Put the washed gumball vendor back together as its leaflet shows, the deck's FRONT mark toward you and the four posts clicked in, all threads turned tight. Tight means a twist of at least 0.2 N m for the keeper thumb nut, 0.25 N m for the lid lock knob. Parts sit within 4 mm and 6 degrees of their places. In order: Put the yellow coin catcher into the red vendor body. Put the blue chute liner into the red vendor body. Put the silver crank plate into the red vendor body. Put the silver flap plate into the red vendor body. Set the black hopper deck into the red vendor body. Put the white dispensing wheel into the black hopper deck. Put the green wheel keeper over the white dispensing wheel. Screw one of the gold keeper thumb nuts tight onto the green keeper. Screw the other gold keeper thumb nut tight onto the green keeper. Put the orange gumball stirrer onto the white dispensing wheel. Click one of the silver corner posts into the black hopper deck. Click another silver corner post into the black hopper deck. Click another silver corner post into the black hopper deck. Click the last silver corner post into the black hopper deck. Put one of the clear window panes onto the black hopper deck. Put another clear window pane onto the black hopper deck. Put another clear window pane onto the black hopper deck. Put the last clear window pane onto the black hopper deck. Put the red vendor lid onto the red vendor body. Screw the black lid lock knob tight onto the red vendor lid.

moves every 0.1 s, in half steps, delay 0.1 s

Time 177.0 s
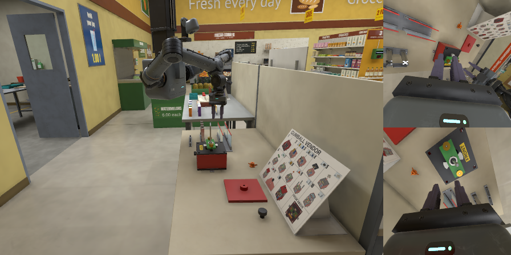C518 R535588550497600491404500529037e476494520 L549575607514582445520443420020e566504713

R553526476488468503500
R553548476488466503500
R553562476488466500500
R555570475487466498500
R555572475487466498500
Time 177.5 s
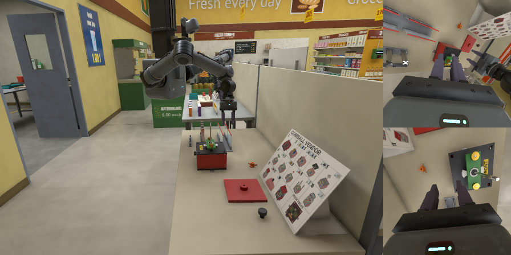C518 R552601542501598478400499494045e492498531 L549575607514582445520443420020e566504713

R556570477487466498500e540554516
R556570477488466495500e531564505
R556570477488466495500e526572501
R556570477487466494500e523578500
R559572478489466493500e514580496
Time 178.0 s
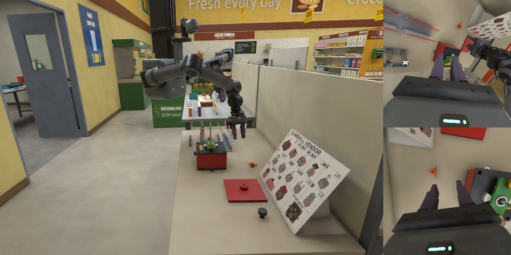C518 R566618536510595470406499465045e500512534 L549575607514582445520443420020e566504713

R556570477489466493500e510580497
R555568475489468493500e507576500
R554566478491468492500e504568502 Le499498498
R544554484493474492500e503550505
R529536490494482494500
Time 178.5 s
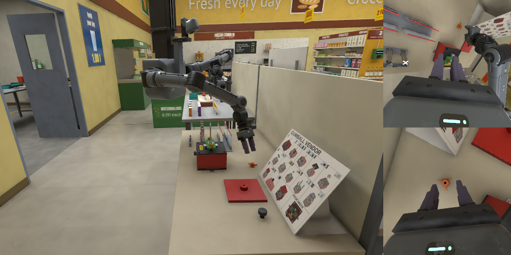C518 R582638530527590466423499436045e504535535 L549575607514582445520443420020e566504713

R518520494497490495500
hold
R501502497
hold
hold
